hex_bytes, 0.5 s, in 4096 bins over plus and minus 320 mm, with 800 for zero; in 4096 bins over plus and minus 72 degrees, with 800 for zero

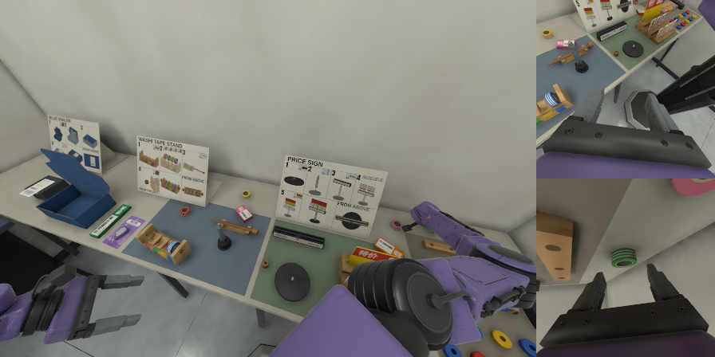R 722 686 466, 69 67 27, -36 0 93, 72. L -303 484 126, 71 64 29, 38 0 -93, 72. Base. Head -38 42. Camera 1538, 0 67 74, 100 0 0

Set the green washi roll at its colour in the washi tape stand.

8547F98948008008003BE8008008008008008003CF800800800800800
